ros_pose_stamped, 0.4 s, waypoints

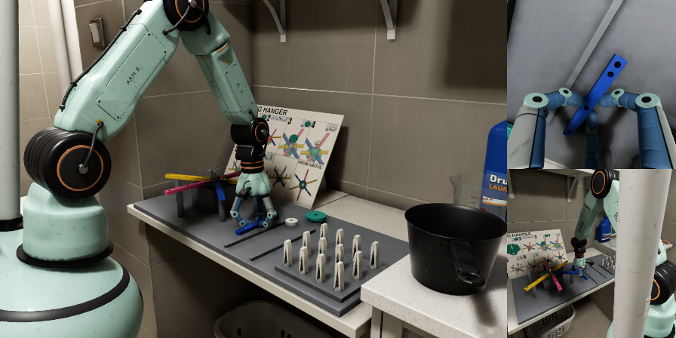R 421 -9 17, 0 -7 -100, -5 100 -7, 22, tips 0 -19 133, 16 10 133, -16 10 133. Base. Camera -288 -783 479, 65 71 -28, 73 -68 -2
pose: {position: {x: 0.4215, y: -0.0090, z: 0.0167}, orientation: {x: -0.023, y: 0.999, z: -0.033, w: 0.000}}
gripper: {position: 0.0219}
thumb: {thumb_x: 0.0000, thumb_y: -0.0191, thumb_z: 0.1331}
index: {index_x: 0.0159, index_y: 0.0103, index_z: 0.1329}
middle: {middle_x: -0.0158, middle_y: 0.0100, middle_z: 0.1330}
base: {forward: 0.0000, left: 0.0000, turn_left: 0.000}

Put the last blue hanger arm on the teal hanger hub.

pose: {position: {x: 0.4216, y: -0.0089, z: 0.0166}, orientation: {x: -0.023, y: 0.999, z: -0.033, w: 0.000}}
gripper: {position: 0.0052}
thumb: {thumb_x: 0.0000, thumb_y: -0.0166, thumb_z: 0.1305}
index: {index_x: 0.0117, index_y: 0.0068, index_z: 0.1302}
middle: {middle_x: -0.0112, middle_y: 0.0066, middle_z: 0.1298}
